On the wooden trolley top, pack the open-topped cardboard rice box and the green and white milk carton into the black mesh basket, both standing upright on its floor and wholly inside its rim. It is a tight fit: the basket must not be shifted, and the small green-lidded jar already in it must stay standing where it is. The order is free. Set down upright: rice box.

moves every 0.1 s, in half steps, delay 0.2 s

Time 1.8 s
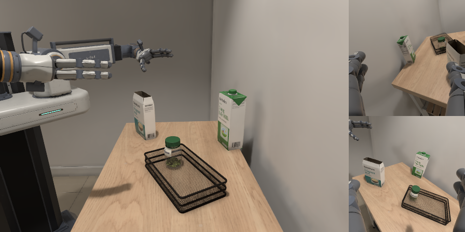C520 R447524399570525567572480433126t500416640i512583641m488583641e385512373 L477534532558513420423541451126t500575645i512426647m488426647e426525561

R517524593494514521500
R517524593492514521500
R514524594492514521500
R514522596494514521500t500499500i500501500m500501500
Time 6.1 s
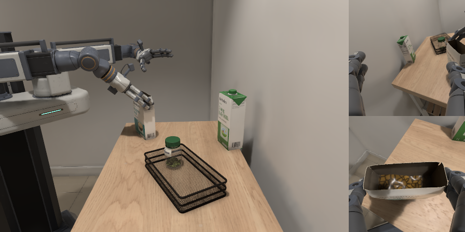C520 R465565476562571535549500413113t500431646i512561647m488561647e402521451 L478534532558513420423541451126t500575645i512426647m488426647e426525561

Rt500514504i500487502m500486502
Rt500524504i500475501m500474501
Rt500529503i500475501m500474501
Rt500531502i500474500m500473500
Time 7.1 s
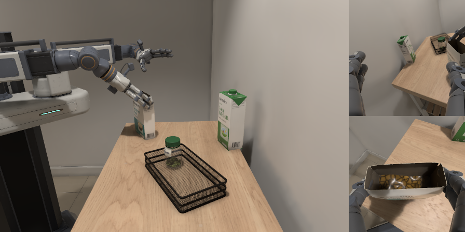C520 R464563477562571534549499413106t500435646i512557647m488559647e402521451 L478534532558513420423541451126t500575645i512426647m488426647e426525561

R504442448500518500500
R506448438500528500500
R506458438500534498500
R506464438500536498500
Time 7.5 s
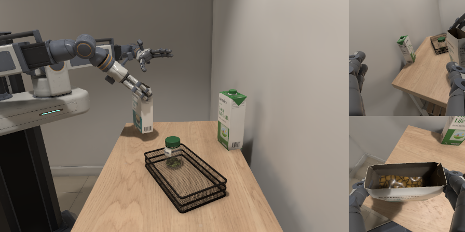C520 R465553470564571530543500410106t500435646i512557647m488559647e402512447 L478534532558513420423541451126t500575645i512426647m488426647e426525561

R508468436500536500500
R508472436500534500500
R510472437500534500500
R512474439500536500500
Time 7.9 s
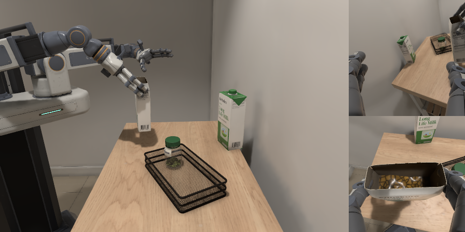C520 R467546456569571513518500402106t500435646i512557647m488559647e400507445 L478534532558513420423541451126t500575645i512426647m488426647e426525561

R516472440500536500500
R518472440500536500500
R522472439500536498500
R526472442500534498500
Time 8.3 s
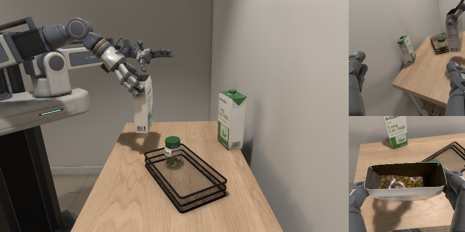C520 R471541442570571495492501400106t500435646i512557647m488559647e403503443 L478534532558513420423541451126t500575645i512426647m488426647e426525561

R529472445500534500500
R531472447500536500500
R533470447500536500500
R537470448500534500500
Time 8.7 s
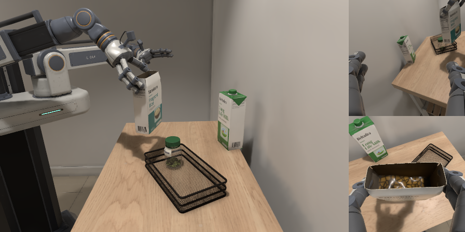C520 R476536429567571477466501406106t500435646i512557647m488559647e411498442 L478534532558513420423541451126t500575645i512426647m488426647e426525561

R539472448500534500500
R540476451498536500500
R542482451498536500500
R544488451500534498500
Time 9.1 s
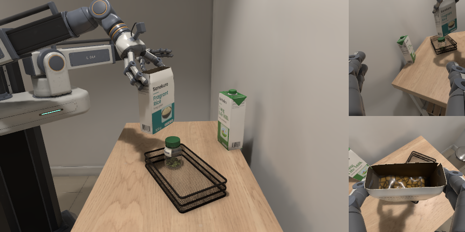C520 R485531417558571460443501418106t500435646i512557647m488559647e425493440 L478534532558513420423541451126t500575645i512426647m488426647e426525561

R542502453500534498500
R539518457500534500500
R531536465500532500500
R521550476500526500500
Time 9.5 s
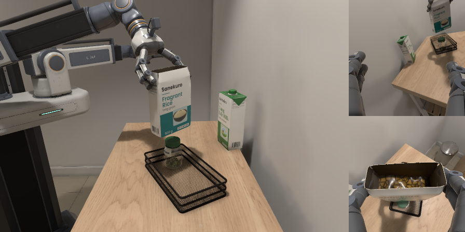C520 R494530406546571446423501436106t500435646i512557647m488559647e442491439 L478534532558513420423541451126t500575645i512426647m488426647e426525561

R511554486500518500500
R503550494500510500500
R500540500500506498500
R498528502
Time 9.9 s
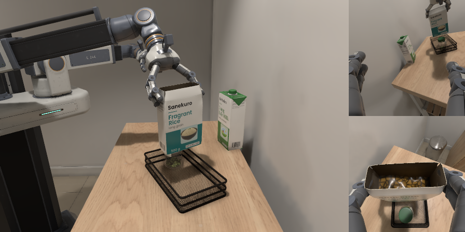C520 R500541400534571438412500452106t500435646i512557647m488559647e454500438 L478534532558513420423541451126t500575645i512426647m488426647e426525561

R498512500
hold
hold
R496494501
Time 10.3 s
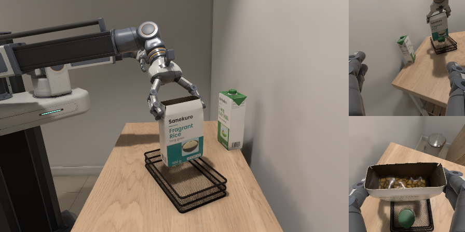C520 R500548400532571437411501455106t500435646i512557647m488559647e455507438 L478534532558513420423541451126t500575645i512426647m488426647e426525561

hold
hold
hold
R496494501
hold
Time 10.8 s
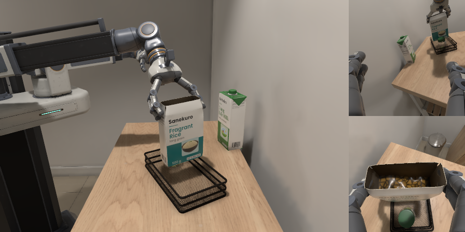C520 R500548400532571437411501455106t500435646i512557647m488559647e455507438 L478534532558513420423541451126t500575645i512426647m488426647e426525561

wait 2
R495498503498500500500
R493502507496498501500
R490508508496498501500
R491514506494500501500
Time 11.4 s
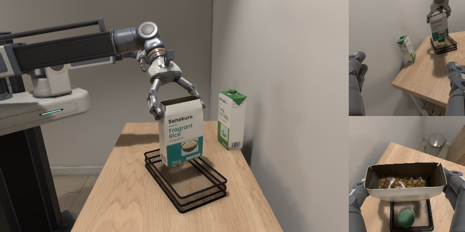C520 R500548401532571437411500454106t500435646i512557647m488559647e455507439 L478534532558513420423541451126t500575645i512426647m488426647e426525561

R493520503
R498526502496500499500
R498528502
R496528501
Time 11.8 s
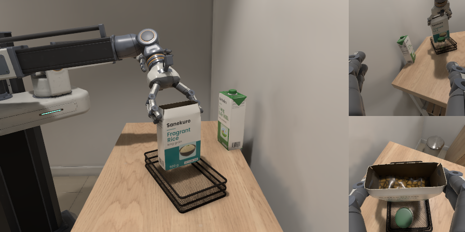C520 R498552402532568435411498454106t500435646i512557647m488559647e454512441 L478534532558513420423541451126t500575645i512426647m488426647e426525561

R496524499
R498520500
R498516500
R498512502
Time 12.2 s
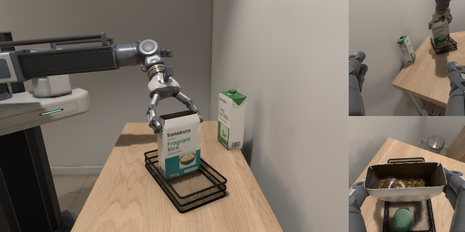C520 R498559402532568434411497454106t500435646i512557647m488559647e453518441 L478534532558513420423541451126t500575645i512426647m488426647e426525561

R496508501t500529501m500472500
R496506501
hold
hold
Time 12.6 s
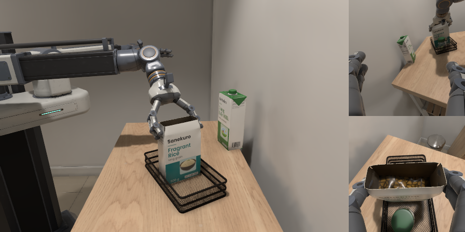C520 R498563402532568434411497454106t500435646i512557647m488559647e453521441 L478534532558513420423541451126t500575645i512426647m488426647e426525561

hold
R498500500t500515502i500489501m500486501 L519498487500498500500t500495500i500505500m500505500
R498498500t500500501i500499500m500500501 L541500477499494504500
Rt500499500i500501500m500502500 L561502471498488510500t500495500i500505500m500505500
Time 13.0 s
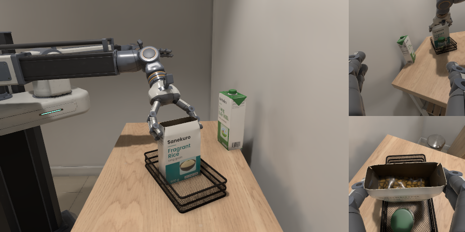C520 R498564402532568434411497454106t500435646i512557647m488559647e453522442 L478534532558513420423541451126t500575645i512426647m488426647e426525561

R498496498t500498500i500502500m500502500 L572502467499480514500t500498501i500502501m500502501
R498496498t500498500i500503500m500503500 L574500465499472516500t500488503i500509502m500509502
R498494498t500494500i500510500m500507500 L570498467499470518500t500498501i500502501m500502501
R498494500t500488497i500520497m500515498 L570496467498468520500t500490502i500508502m500508502
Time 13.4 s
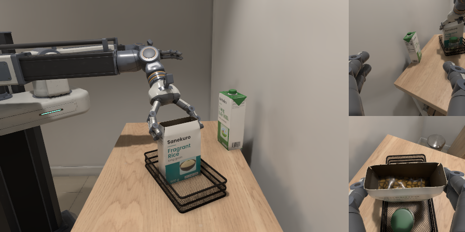C520 R498563402532568434411497454113t500431645i512560647m488562647e453522442 L492536525565517426426534442120t500569646i512432647m488432647e433524555

R498492500t500491497i500518496m500515496 L570496463498468522500t500505498i500497499m500497499
R493476505t500493497i500510497 L568496456498468520500t500498500i500502500m500502500
R486458508 L562498453498468520500t500506498i500495498m500495498
R471438501t500498499 L557496446498468520500
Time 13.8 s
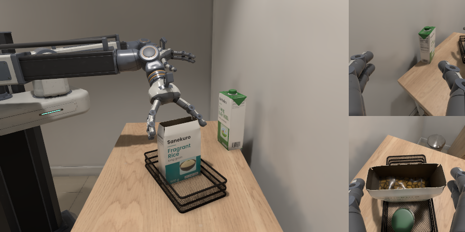C520 R498562402532568434411497454126t500421643i512578644m488577644e454521442 L508536518576528442436522427110t500564647i512437648m488437648e439520542

R458424486500502500500 L552496441498468520500
R446426461500510500500 L547496436498468520500t500502499
R440436442500518500500 L541496435496468522500
R439450427500522500500 L536496432496468520500
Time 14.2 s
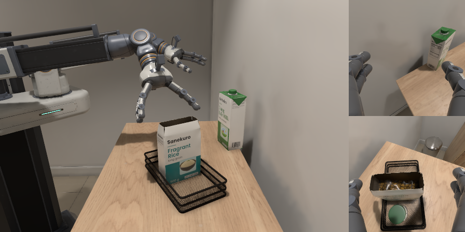C520 R492549401532568434411498455126t500418642i512580643m488580643e448511441 L521537506582540459451513414117t500567646i512433647m488433647e446515525

R439460417500524500500 L532498429498468520500
R442470411500526502500 L526500428498468520500
R444476410500526502500 L522500429498468522500
R447484406500526500500 L518500430498468522500
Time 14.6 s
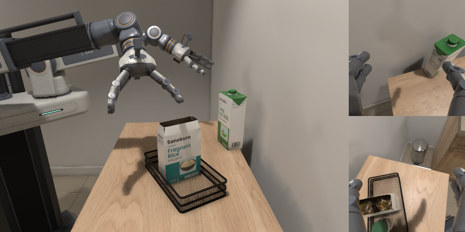C520 R479539385521568430405498470126t500418642i512580643m488580643e442502431 L529538492582552477471505404118t500568646i512433647m488433647e453510505

R450488403498526500500 L514502429498468520500
R454492401498526500500 L511504431496468520500
R456496404500526500500 L509502432496468520500
R455498406500524500500 L507502434498470522500
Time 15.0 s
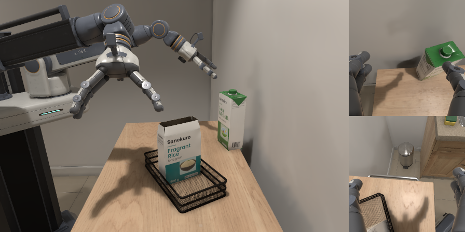C520 R468536364506568427401497489126t500418642i512580643m488580643e439499416 L533539476576565495493500400118t500568646i512433647m488433647e461505485

R458498410500522500500 L507502434498470522500
R463496426500514500500 L509504431496470520500
R472496444498506500500 L512506429497474518500
R483496470498502500500 L513504435500482512500
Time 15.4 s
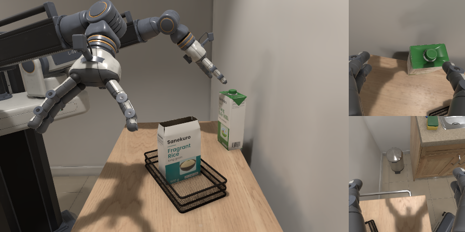C520 R458536344494568427400497506126t500418642i512580643m488580643e438499398 L535541462564576510516499401118t500568646i512433647m488433647e470500466

L512502447499492506500
L506500471499498504500
L500498492
hold
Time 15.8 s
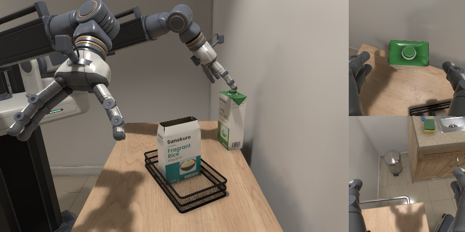C520 R456536339493568427400497507126t500418642i512580643m488580643e437499392 L538543449557581516527500404118t500568646i512433647m488433647e479497450

L498496502
hold
R498498500
L498494502
R498498500 L495492503
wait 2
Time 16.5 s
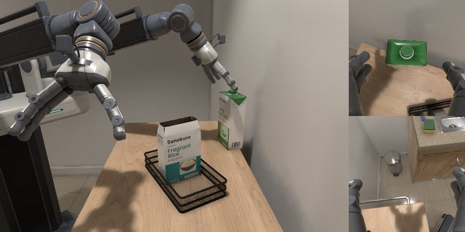C520 R456536339493568427400497507126t500418642i512580643m488580643e437499392 L538543449556581516527500404118t500568646i512433647m488433647e480497449

hold
L508518502498498498500t500494500i500504500m500504500
L516538503
L522552504i500504500m500504500
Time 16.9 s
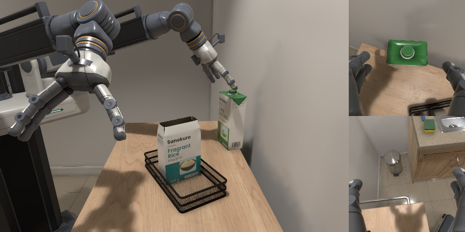C520 R456537339493568427400497507126t500418642i512580643m488580643e437499392 L538542449556581516527500404118t500568646i512433647m488433647e480497449

L524554505t500501500i500499500m500499500
L519550506t500493502i500506501m500506501
R498498502 L515542505t500499500i500503500m500503500
L511532504t500493501i500507501m500507501
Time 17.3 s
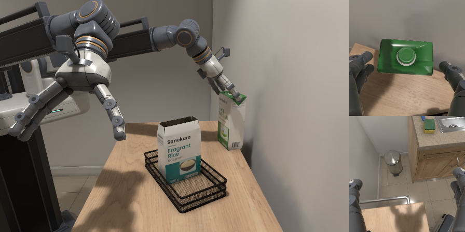C520 R456537339493568427400497507126t500418642i512580643m488580643e437499392 L543554450557581516528500404109t500563646i512437647m488437647e484506450

L509524504t500482500i500514501m500514501
L504512503t500499500i500501500m500501500
Lt500508499i500495499m500495499
Lt500513498i500492498m500492498
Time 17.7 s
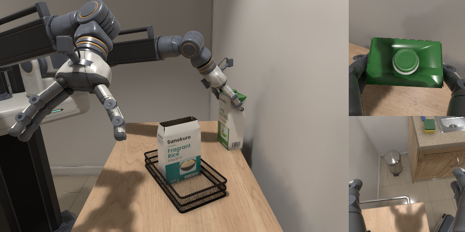C520 R456537339493568427400497507126t500418642i512580643m488580643e437499392 L546562451557581516528500404087t500550647i512447648m488447648e487513450

Lt500506499i500495499m500495499
Lt500494499i500503499m500503499
Lt500484500i500512500m500512500
Li500512500m500512500
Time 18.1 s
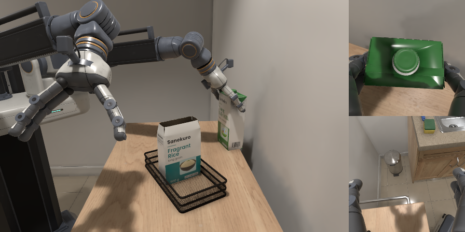C520 R456537339493568427400497507126t500418642i512580643m488580643e437499392 L546562451557581516528500404105t500562646i512440647m488439647e487513450

Lt500492500i500513500m500513500
Lt500502501i500505501m500505501
Lt500487500i500514500m500515500
Lt500470497i500523499m500523499
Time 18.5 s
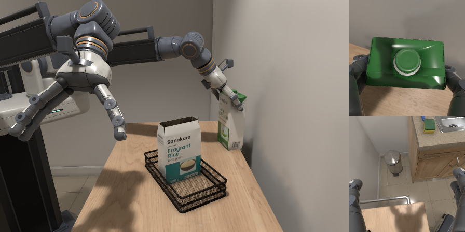C520 R456537339493568427400497507126t500418642i512580643m488580643e437499392 L546562451557581516528500404085t500551646i512449646m488449646e487513450

Lt500465495i500526498m500526498
Lt500463493i500531496m500531496
L498496502t500463493
L498492500t500464493m500532496
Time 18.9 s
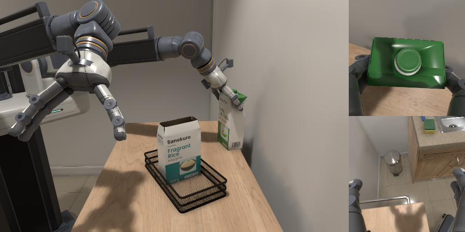C520 R456537339493568427400497507126t500418642i512580643m488580643e437499392 L546562451557581516528500404082t500549646i512451647m488450647e487513450

L498478498
L497464493
L498448479500504500500
L499440461500510500500
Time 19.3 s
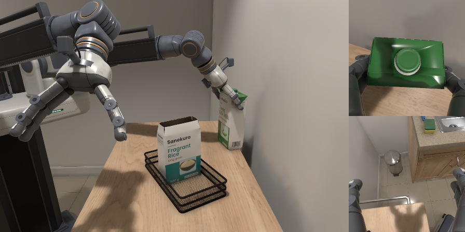C520 R456537339493568427400497507126t500418642i512580643m488580643e437499392 L546560451556581516528500404081t500549646i512451647m488450647e487512450

L501446443500520498500
L503458433500530498500
L505468432500534500500
L505474432500534500500
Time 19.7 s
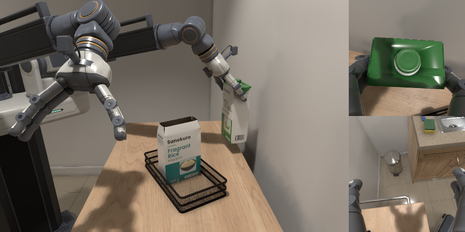C520 R456537339493568427400497507126t500418642i512580643m488580643e437499392 L547550441558581510517500401081t500549646i512451647m488450647e488504446

L503478431498536500500
L501480431498536500500
L497480432500536500500
L491480433500536500500
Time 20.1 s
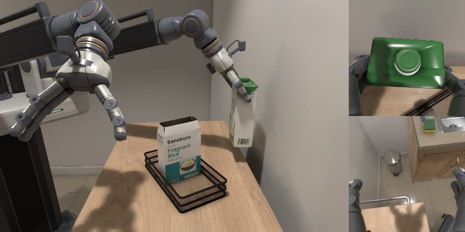C520 R456537339493568427400497507126t500418642i512580643m488580643e437499392 L548546426558581494491499400081t500549646i512451647m488450647e489500440

L482480433500536498500
L474480436498536498500
L465480440498536500500
L456480445500534500500
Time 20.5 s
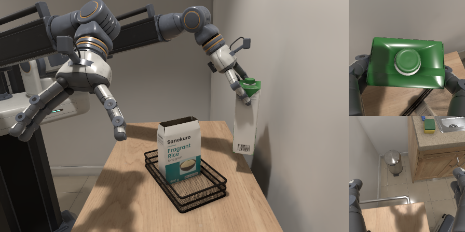C520 R456537339493568427400497507126t500418642i512580643m488580643e437499392 L546544410555581479465500406081t500549646i512451647m488450647e490498435

L448480451500534500500
L443482456500536500500
L440482462500536500500
L437482465500536500500
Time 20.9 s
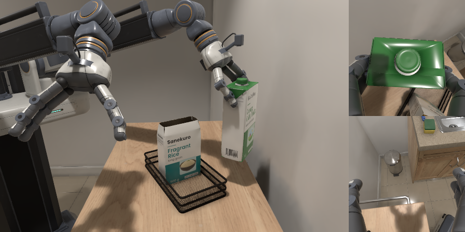C520 R456537339493568427400497507126t500418642i512580643m488580643e437499392 L537541398548581466442500419081t500549646i512451647m488450647e486495432

L435484469500536500500
L434488471500534500500
L436492473500532502500
L438496474500528502500
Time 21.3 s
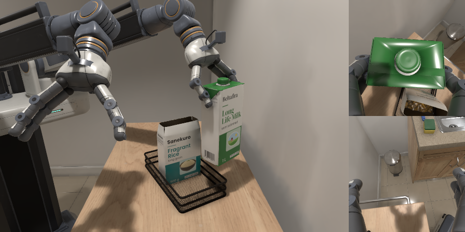C520 R456537339493568427400497507126t500418642i512580643m488580643e437499392 L524539391537581454422500437081t500549646i512451647m488450647e480494431

L444506475500520500500
L451514478500512500500
L468520488500506500500
L485520495
